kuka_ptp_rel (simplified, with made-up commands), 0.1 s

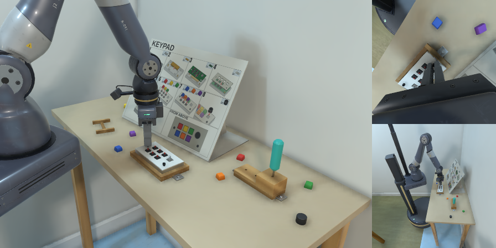R joints 36 40 115 0 25 -160, 328 -189 846, -1 0 -100, 82 57 0, 6. Torso joints 533. Camera -389 -670 1308, 81 40 -43, 45 -89 1

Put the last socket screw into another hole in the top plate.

PTP_REL {A1 0.04, A2 0.47, A3 -0.09, A4 0.00, A5 -0.37, A6 -0.04}
GRIP(3.7)
